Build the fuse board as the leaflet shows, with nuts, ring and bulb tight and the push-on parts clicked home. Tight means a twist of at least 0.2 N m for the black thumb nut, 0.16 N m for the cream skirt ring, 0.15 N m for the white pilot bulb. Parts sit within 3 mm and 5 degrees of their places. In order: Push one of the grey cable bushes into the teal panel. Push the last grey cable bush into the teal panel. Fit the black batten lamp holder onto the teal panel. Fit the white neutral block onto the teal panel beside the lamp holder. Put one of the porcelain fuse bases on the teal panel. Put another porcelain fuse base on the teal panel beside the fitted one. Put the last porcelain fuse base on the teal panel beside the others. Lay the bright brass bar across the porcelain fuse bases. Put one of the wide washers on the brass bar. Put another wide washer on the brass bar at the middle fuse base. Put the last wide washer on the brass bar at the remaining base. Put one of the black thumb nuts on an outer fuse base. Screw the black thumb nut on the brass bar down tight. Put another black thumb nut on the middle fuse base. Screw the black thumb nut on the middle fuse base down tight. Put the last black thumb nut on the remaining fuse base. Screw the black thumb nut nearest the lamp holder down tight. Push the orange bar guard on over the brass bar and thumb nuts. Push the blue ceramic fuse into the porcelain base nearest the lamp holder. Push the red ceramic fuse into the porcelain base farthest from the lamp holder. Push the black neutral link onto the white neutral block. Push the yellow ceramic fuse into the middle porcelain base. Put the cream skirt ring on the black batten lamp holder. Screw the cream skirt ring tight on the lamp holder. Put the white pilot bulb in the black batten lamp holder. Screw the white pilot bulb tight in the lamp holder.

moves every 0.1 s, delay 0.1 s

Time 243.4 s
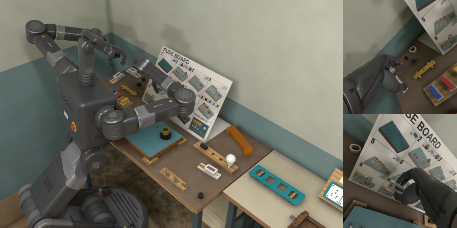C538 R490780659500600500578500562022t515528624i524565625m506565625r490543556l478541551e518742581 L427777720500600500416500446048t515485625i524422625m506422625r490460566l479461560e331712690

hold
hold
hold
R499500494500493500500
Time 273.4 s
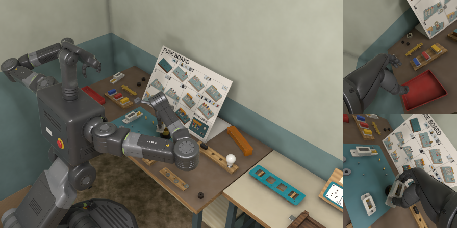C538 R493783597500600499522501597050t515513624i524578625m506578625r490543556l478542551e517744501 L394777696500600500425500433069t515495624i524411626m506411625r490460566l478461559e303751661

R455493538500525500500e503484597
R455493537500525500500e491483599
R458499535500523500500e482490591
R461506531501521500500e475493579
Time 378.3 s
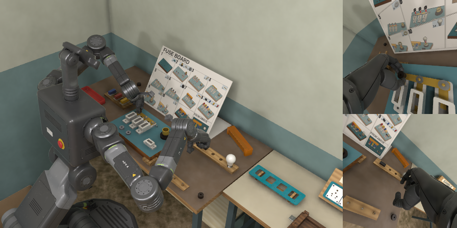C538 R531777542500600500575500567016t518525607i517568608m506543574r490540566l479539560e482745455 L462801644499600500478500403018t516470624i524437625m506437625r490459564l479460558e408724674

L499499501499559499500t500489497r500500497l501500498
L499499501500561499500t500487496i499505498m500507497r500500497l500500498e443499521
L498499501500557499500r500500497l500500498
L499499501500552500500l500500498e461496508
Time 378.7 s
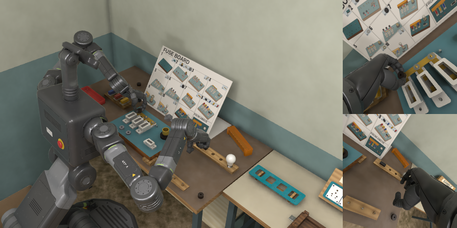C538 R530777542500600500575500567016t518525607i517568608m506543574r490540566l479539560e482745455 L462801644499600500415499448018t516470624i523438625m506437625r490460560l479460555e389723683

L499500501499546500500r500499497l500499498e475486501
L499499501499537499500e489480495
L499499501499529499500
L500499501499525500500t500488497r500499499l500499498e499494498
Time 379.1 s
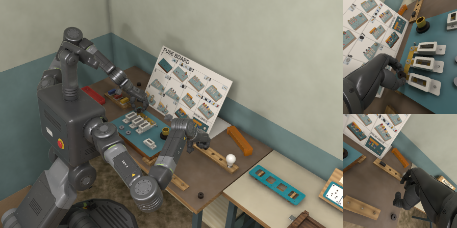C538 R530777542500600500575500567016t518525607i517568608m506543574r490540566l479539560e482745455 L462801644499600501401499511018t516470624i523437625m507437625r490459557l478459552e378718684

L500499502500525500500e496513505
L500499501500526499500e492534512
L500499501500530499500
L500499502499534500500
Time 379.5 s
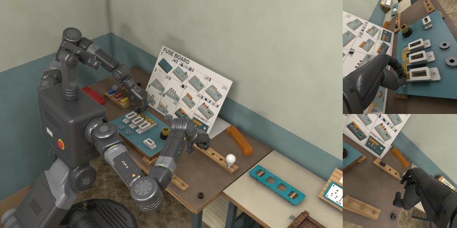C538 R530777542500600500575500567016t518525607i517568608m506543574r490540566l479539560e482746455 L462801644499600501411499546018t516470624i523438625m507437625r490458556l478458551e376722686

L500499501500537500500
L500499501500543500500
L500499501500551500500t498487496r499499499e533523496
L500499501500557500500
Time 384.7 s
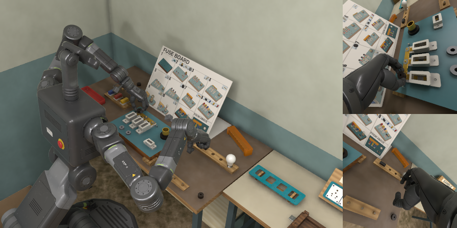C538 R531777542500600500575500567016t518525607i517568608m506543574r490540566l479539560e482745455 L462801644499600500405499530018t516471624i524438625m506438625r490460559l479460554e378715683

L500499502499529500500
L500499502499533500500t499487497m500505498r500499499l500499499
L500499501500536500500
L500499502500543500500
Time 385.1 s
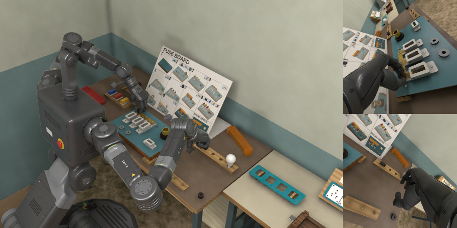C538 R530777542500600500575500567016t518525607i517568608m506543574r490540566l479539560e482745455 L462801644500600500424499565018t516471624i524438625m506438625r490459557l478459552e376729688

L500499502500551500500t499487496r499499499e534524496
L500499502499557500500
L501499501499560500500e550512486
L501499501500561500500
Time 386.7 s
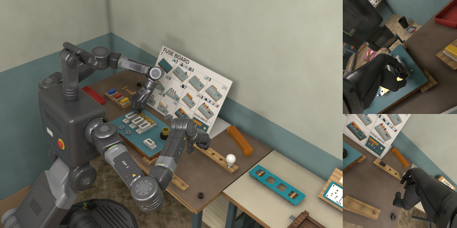C538 R531777542500600500575500567016t518525607i517568608m506543574r490540566l479539560e482746455 L463801644500600500580500560027t516475624i524433626m506433625r490458556l478458551e413741675

L498496500500471499500l500501504
L498496501500455499500r500500502e468498519
L498497501500445500500r500500502l501500502e457497522
L498498501500441500500m500501500r500500502e452495521
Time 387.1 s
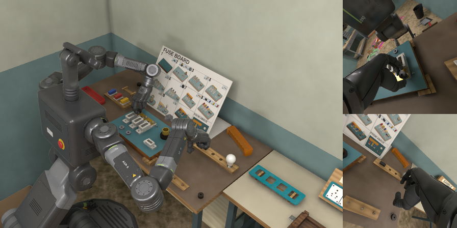C538 R531777542500600500575500567016t518525607i517568608m506543574r490540566l479539560e482746455 L463800644500600501553499585031t516476624i524430625m506429625r490460562l478461557e405741679

L498499501500440500500i500501500r500500502l500500502
L499499501500440499500r500500502e449489515
L498499500499442499500l500500501e454482510
L498498499499449498500r500500501
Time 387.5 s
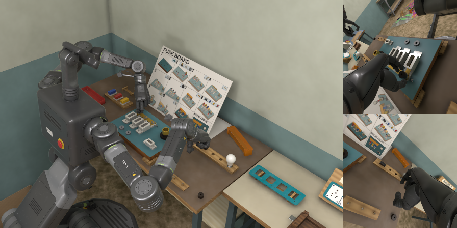C538 R530777542500600500575500567016t518525607i517568608m506543574r490540566l479539560e482745455 L462800645499600501473498596031t516476624i524430625m506430625r490460565l478461559e386738687

L499498499499459499500
L499499500500465499500e490466495
L499499500500467500500
L499498500500470500500
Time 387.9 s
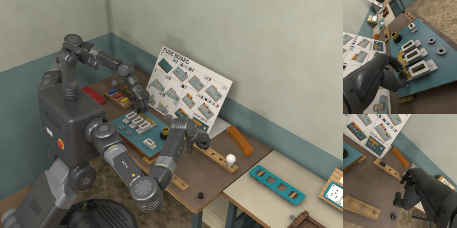C538 R530777542500600500575500567016t518525607i517568608m506543574r490540566l479539560e482745455 L462800644499600500421499561031t516476624i524431625m506430625r490460566l478461559e376728687

L498501500500472500500e503480493
L499499500500473500500
L499499500500473500500
L500498501500469500500
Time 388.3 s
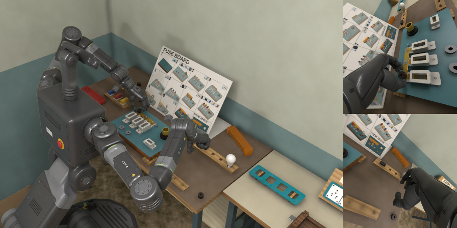C538 R531777542500600500575500567016t518525607i517568608m506543574r490540566l479539560e482745455 L462800644499600500403499525031t516476624i524431625m506430625r490460566l478461559e377718685

L500500501500461499500
L500499500500456499500
L501499500500449499500e538503492
L501500500500444500500
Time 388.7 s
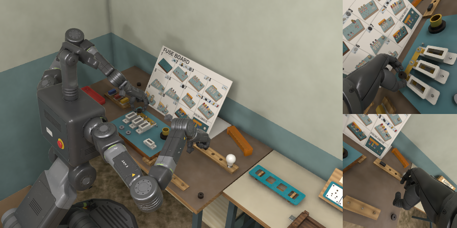C538 R530777542500600500575500567016t518525607i517568608m506543574r490540566l479539560e482745455 L462800644500600500403500474031t515476624i524431625m506430625r490460566l478461559e381721685

L500502500501441501500e558499478
L499503500501440501500
L499502500501445501500e548507477
L498501500500454501500t500499500i500501500m500502500
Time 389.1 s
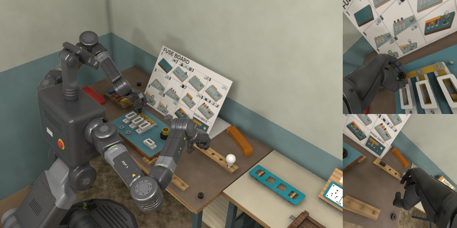C538 R531777542500600500575500567016t518525607i517568608m506543574r490540566l479539560e482746455 L463800644500600500453500412030t515476624i524431625m506430625r490460566l478461559e402722677

L498500500500472501500t500496500i500504500m500505500
L499500500500491501500
L499500500500514500500t499497500i500504500m500505500e493494503
L499500500500532500500t499497500i500504500m500505500
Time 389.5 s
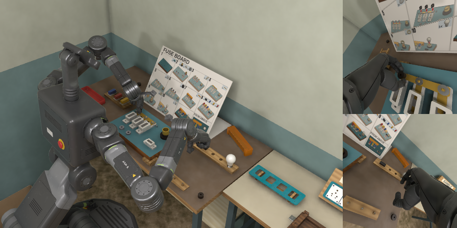C538 R531777542500600500575500567016t518525607i517568608m506543574r490540566l479539560e482746455 L462801644500600500493500400024t516473624i524434625m506434625r490460566l478461559e411725673

L498499501500546500500t500497500i500504500m500499500
L498499501500555500500t500502500i500502500e454496523
L499499500499560500500t500496499m500503499e446495522
L499499500499559500500t500490497i499503498m500507498r500500497l501499498
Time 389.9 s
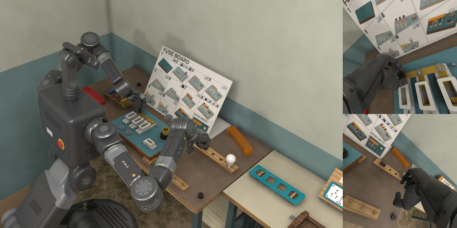C538 R530777542500600500575500567016t518525607i517568608m506543574r490540566l479539560e482745455 L462801644500600500439500421021t515472624i524437625m506435625r490460566l478461559e399722679

L499499501500554499500t501486496i499506498m500508497e454501513
L498499501500549499500r500500497l501500497
L499499501499544499500t500488497m500507498r500500497l500500498e479485499
L500499501499535500500l500500498
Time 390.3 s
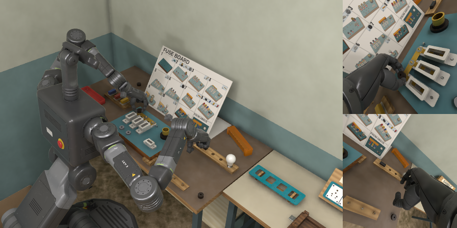C538 R530776542500600500575500567016t518525607i517568608m506543574r490540566l479539560e482745455 L462801644499600501401499486018t516470624i524437625m506437625r490460563l479460557e380721685

L500498501499528500500t499489497r500500497l500500498e500478492
L500499501499524500500l501499498e501489496
L500499502500524499500t499492498i499503499m500505498r500499497l501499498e496512505
L500499502500525499500l500499498e490536514
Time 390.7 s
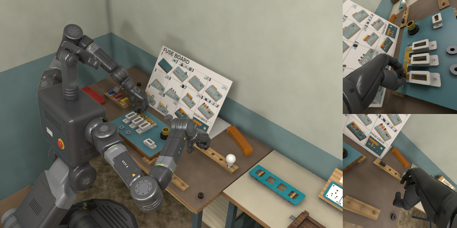C538 R531777542500600500575500567016t518525607i517568608m506543574r490540566l479539560e482745455 L462801644499600500405499530018t516470624i524438625m506437625r490460560l479460554e379714683

L500499502500529500500t499490497r500499498l500500498
L500499502499534500500t499489497i500504499m499505498r500499498l500499498
L500499501499537500500t499487496m499507497
L500499502500543500500t498487496r499499499l500499499
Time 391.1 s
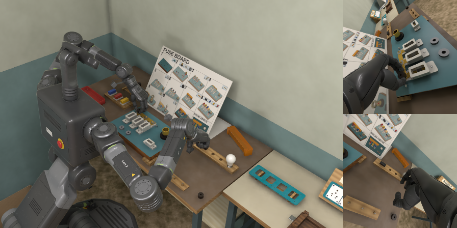C538 R530777542500600500575500567016t518525607i517568608m506543574r490540566l479539560e482745455 L462801644499600500424499565018t517471624i524438625m506437625r490459557l479459552e377729688

L500499501500551500500i499505499r499499499e531525497
L501499501500557500500t498488497
L501499501500560500500e549512486
L501499501500561500500
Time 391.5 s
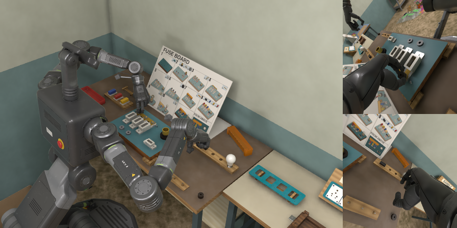C538 R530777542500600500575500567016t518525607i517568608m506543574r490540566l479539560e482746455 L462801644500600500482500598018t517470624i524438625m506437625r490458556l478458551e388739687

L501499500500561500500e551503477
L501499500500556500500
L500499500501548501500t497490497m500506498r500499500e537497478
L500499500501532501500t498496499i499502499m500503499
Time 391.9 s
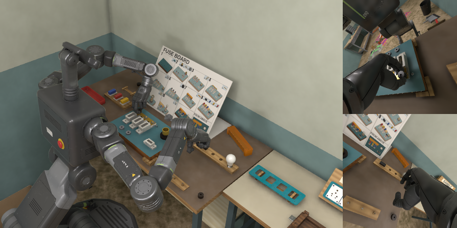C538 R531777542500600500575500567016t518525607i517568608m506543574r490540566l479539560e482746455 L462801644501600499560500580018t517470624i524437625m506437625r490458556l478458551e407741678

Lt500501500i500499500m500500499r500501500
L500498500501491500500t500501500m500499500r500501500
L499496500501472500500t499502500i500499500m500499500e483499511
L498496501501456500500t499502500i500499500m500498500e470498518
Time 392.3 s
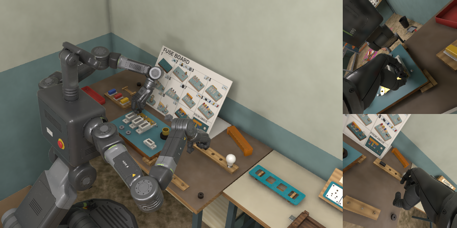C538 R531777542500600500575500567016t518525607i517568608m506543574r490540566l479539560e482745455 L463801644500600500577500564021t518471624i524435626m506436625r490458556l478458551e412741675

L498497501500446500500t500504500i500497500m500496500e461496521
L498498501500442500500t499504500i500495500m500495500r500500503l500502504
L498499501500440500500r500501503l500501503
L498499501500440500500t499501500i499498500r500501507l501502505e451490515
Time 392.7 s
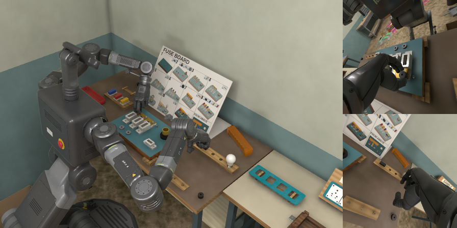C538 R531777542500600500575500567016t518525607i517568608m506543574r490540566l479539560e482745455 L463800644500600500527500596027t517474624i524433626m506433625r490458556l478458551e397740683

L498499500500442499500r500501505l500500503
L498498500500450499500t499500500l500500503e466476504
L498498499499459499500r500500502l500500502
L499499500499466499500r500500502
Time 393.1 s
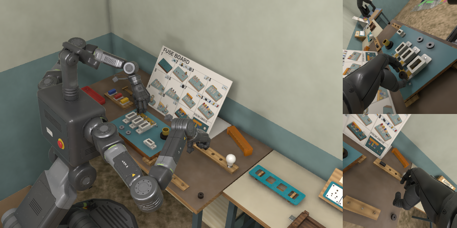C538 R530777542500600500575500567016t518525607i517568608m506543574r490540566l479539560e482745455 L462800644499600501440499580031t516476624i523430626m506430625r490460563l478460557e379733688

L499500500500468499500r500500502l501500501e497462491
L499500501501470500500l501500501
L498499500500472500500r500500501e503473491
L498499499499474500500l500501501e497498500
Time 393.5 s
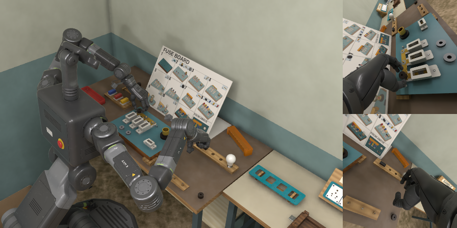C538 R530777542500600500575500567016t518525607i517568608m506543574r490540566l479539560e482745455 L462800645500600501411500545031t515476624i523430626m506430625r490460565l479460558e377719685

L499499500500474500500e499513504
L500499501500472500500
L500500501500465500500
L500499500500458500500
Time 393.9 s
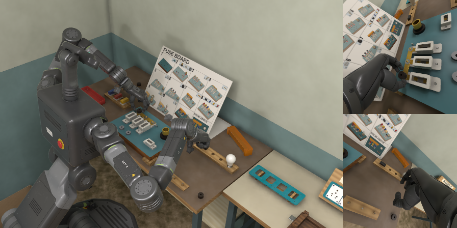C538 R530777542500600500575500567016t518525607i517568608m506543574r490540566l479539560e482746455 L462800644499600500401499514031t515476624i523430626m506430625r490460566l478461559e377721686

L500499500500452500500e533503494
L500499500501446500500
L500501500501442500500e556498481
L500503499500440500500
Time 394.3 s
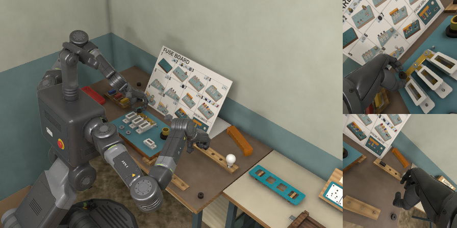C538 R530777542500600500575500567016t518525607i517568608m506543574r490540566l479539560e482746455 L462800644500600500416500446031t515475624i523430626m506430625r490460566l478461559e388723684

L499503500500444500500e551506476
L498503500501450501500
L499500500501465502500t500496500i500506500m500505500
L499499500500483501500
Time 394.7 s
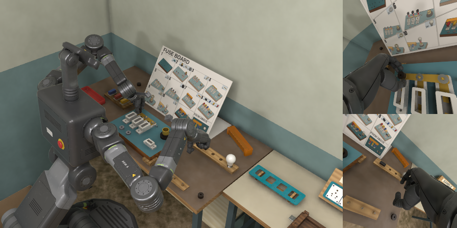C538 R531777542500600500575500567016t518525607i517568608m506543574r490540566l479539560e482746455 L462801644501600500479500402031t515475624i523430626m506430625r490460566l478461559e408725675

Li500506500m500505500
L498500500t500497500i500506500m500505500
Lt500501500i500506500m500505500
Lt499500500i500502499m500501499
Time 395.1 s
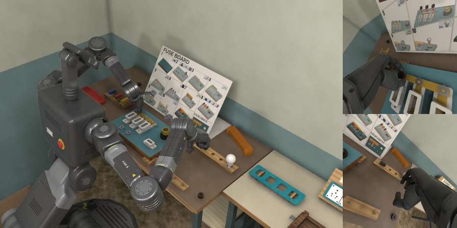C538 R530777542500600500575500567016t518525607i517568608m506543574r490540566l479539560e482746455 L462801644501600500494500400021t515472624i523436626m506435625r490460566l478461559e411726673

Lt500494498i500503498m500502498r500500499l500500499
L499500499500503501500t501488497i499505498m500504498r500500497l501500497
L499500500500517500500t501486496i499507498m500506498
L499499500500533500500i499508498r500500497l501499497e479492511
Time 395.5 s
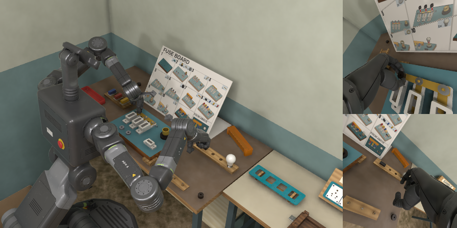C538 R531777542500600500575500567016t518525607i517568608m506543574r490540566l479539560e482746455 L463801644500600501490500400018t516470624i524438625m506436625r490460564l479461557e411726673

L498499501499547500500t501488497m500507498r500500497
L498499501499556500500l501499498e453494521
L498499501500560500500r500500497l500500498
L498500500500559499500e446499518
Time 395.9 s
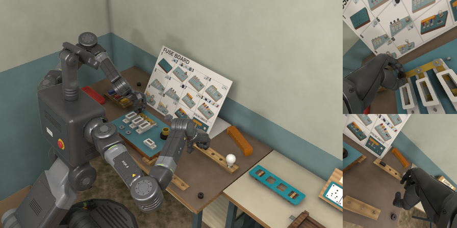C538 R530777542500600500575500567016t518525607i517568608m506543574r490540566l479539560e482746455 L462801644499600500437499422018t516470624i524439625m506437625r490460561l479460555e398724680

L499499501499555499500r500499497l500500498
L498500501499550500500e466493505
L499500501499543500500e482483498
L499500501499535499500r500499498l500499499
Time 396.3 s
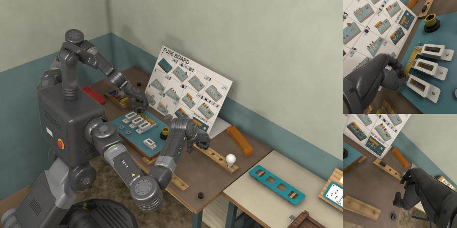C538 R530777542500600500575500567016t518525607i517568608m506543574r490540566l479539560e482745455 L462801644499600501400499497017t516470624i524438626m506437625r490459558l479460552e380722686

L499499501499528499500
L500499502500525500500e499500500
L500499502500525500500r499499499l500499499e496521507
L500499502500528499500e492540512
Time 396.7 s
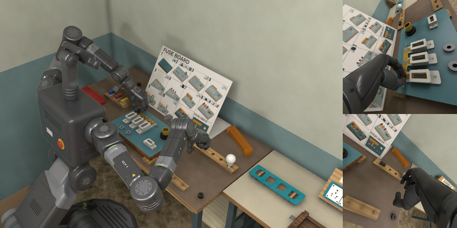C538 R531777542500600500575500567016t518525607i517568608m506543574r490540566l479539560e482746455 L462801644499600501407499537017t516471624i524439625m506438625r490458556l478459551e378717684

L499499502500532499500
L499499502500535500500
L500500501500539500500
L500500501500548500500e528525498
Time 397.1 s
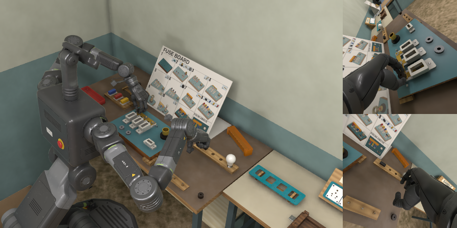C538 R530777542500600500575500567016t518525607i517568608m506543574r490540566l479539560e482745455 L462801644500600501433499574017t517470624i524438626m506437625r490457556l478458551e377732688

L500500501500555500500t498487496r500499500
L500500501500559500500e548514488
L501500501500560501500
L501499501500560501500e552505479
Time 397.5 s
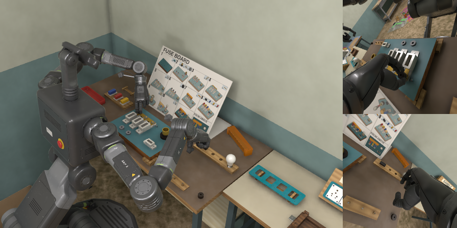C538 R530777542500600500575500567016t518525607i517568608m506543574r490540566l479539560e482745455 L462801644501600500503500600017t517470624i524439626m506438625r490457556l478458551e390740686

L501500501500559500500
L501500500501552500500e539498478
L500499500501541500500t498492498i499505499m500504499
L500499500501523501500t499498500i500501500m500501500
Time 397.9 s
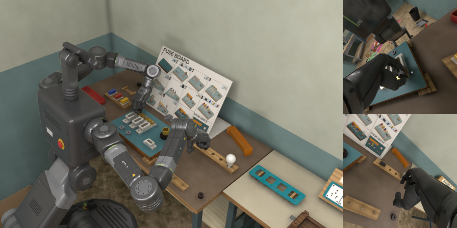C538 R531777542500600500575500567016t518525607i517568608m506543574r490540566l479539560e482746455 L462801644501600499571500570017t518470624i524438626m506437625r490457556l478458551e408742678

L500500500501508501500t499501500i500500499m500499500
Lt498501500i500499500m500498500
Lt498502500i500499500m500498500
Lt499502500i500498500m500497500
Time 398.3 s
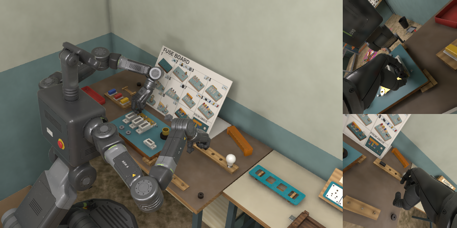C538 R531777542500600500575500567016t518525607i517568608m506543574r490540566l479539560e482746455 L463801644500600499580501560021t518472624i525436626m506436626r490457556l478458551e412742675

Lt499505500i499494499m500494500r500501502l500501501
Lt499504500i499494499m500493500r500500504l501503503
Lt499502500i499496500m500493500r500501504l500501504
L499499500500495500500t499500500i500499500m500493501r500503504l501501503
